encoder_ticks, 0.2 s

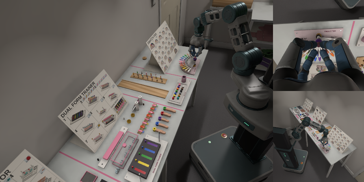R joints 110 -23 30 95 0 55 -81, 27 -574 906, 0 0 -100, 99 -10 0, 18, tips 0 -18 157, 18 0 157, 0 19 157, -18 0 158. Torso joints 580. Base. Camera 851 454 1721, -20 -71 -68, -93 36 -10
3295,1788,2387,3128,2052,2676,1126,18,0,-18,157,18,0,157,0,19,157,-18,0,158,580,0,0,2048

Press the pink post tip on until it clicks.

3295,1788,2386,3128,2052,2676,1126,13,0,-14,157,15,0,157,0,14,157,-13,0,158,580,0,0,2048
